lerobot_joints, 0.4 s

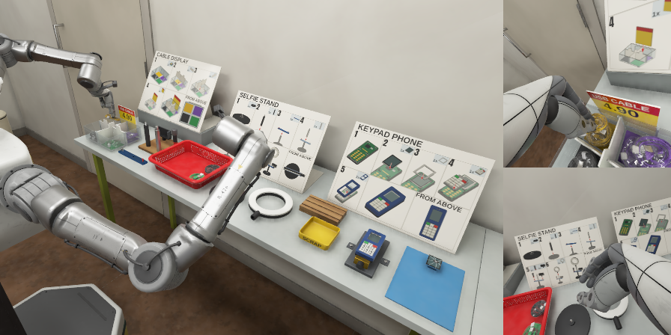R joints 11 81 34 86 -84 81 -140, 533 -533 239, 31 64 -71, 90 -44 0, 16, tips 16 35 134, 26 67 135, 7 67 135, -11 43 71. L joints 117 71 -105 106 -100 81 -71, 611 271 103, 10 -10 -99, -64 -77 1, 0, tips 17 -41 135, 19 -51 134, 7 -49 68, -11 -46 60. Torso joints 536. Base. Camera -169 -1055 705, 70 48 -52, 59 -80 5
{"right_j1.pos": 11.3, "right_j2.pos": 81.0, "right_j3.pos": 33.6, "right_j4.pos": 85.6, "right_j5.pos": -84.0, "right_j6.pos": 80.6, "right_j7.pos": -140.3, "right_grip.pos": 15, "right_thumb_x.pos": 15.9, "right_thumb_y.pos": 34.7, "right_thumb_z.pos": 134.3, "right_index_x.pos": 25.9, "right_index_y.pos": 66.6, "right_index_z.pos": 135.3, "right_middle_x.pos": 7.1, "right_middle_y.pos": 66.7, "right_middle_z.pos": 135.4, "right_ring_x.pos": -10.5, "right_ring_y.pos": 43.1, "right_ring_z.pos": 71.0, "left_j1.pos": 117.0, "left_j2.pos": 71.4, "left_j3.pos": -104.8, "left_j4.pos": 106.0, "left_j5.pos": -100.0, "left_j6.pos": 80.9, "left_j7.pos": -71.1, "left_grip.pos": 0, "left_thumb_x.pos": 16.9, "left_thumb_y.pos": -41.2, "left_thumb_z.pos": 135.1, "left_index_x.pos": 19.4, "left_index_y.pos": -51.2, "left_index_z.pos": 134.4, "left_middle_x.pos": 6.9, "left_middle_y.pos": -48.8, "left_middle_z.pos": 67.5, "left_ring_x.pos": -11.0, "left_ring_y.pos": -46.4, "left_ring_z.pos": 59.9, "t1.pos": 535.6, "forward.pos": 0.0, "left.pos": 0.0, "turn_left.pos": 0.0}

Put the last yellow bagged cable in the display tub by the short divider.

{"right_j1.pos": 11.3, "right_j2.pos": 81.1, "right_j3.pos": 33.6, "right_j4.pos": 85.6, "right_j5.pos": -84.0, "right_j6.pos": 80.7, "right_j7.pos": -140.3, "right_grip.pos": 15, "right_thumb_x.pos": 15.9, "right_thumb_y.pos": 34.6, "right_thumb_z.pos": 134.3, "right_index_x.pos": 26.0, "right_index_y.pos": 65.9, "right_index_z.pos": 135.3, "right_middle_x.pos": 7.1, "right_middle_y.pos": 66.8, "right_middle_z.pos": 135.4, "right_ring_x.pos": -10.5, "right_ring_y.pos": 43.0, "right_ring_z.pos": 71.1, "left_j1.pos": 113.0, "left_j2.pos": 69.8, "left_j3.pos": -107.4, "left_j4.pos": 107.8, "left_j5.pos": -104.6, "left_j6.pos": 77.3, "left_j7.pos": -66.0, "left_grip.pos": 0, "left_thumb_x.pos": 18.8, "left_thumb_y.pos": -61.5, "left_thumb_z.pos": 127.9, "left_index_x.pos": 21.7, "left_index_y.pos": -33.8, "left_index_z.pos": 126.2, "left_middle_x.pos": 6.9, "left_middle_y.pos": -48.5, "left_middle_z.pos": 68.2, "left_ring_x.pos": -11.0, "left_ring_y.pos": -46.2, "left_ring_z.pos": 60.4, "t1.pos": 535.5, "forward.pos": 0.0, "left.pos": 0.1, "turn_left.pos": 0.0}
